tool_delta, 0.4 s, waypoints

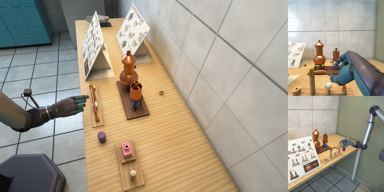R -241 576 466, 42 54 73, 82 -56 -6, 22, tips 14 21 125, 15 72 125, 7 44 74, -10 41 66, -21 39 60. Base. Camera 724, 6 75 66, 100 -8 0

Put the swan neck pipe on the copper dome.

R499497499501500498501t500500500i500502501m500500500r500500500l500500500 B500500500
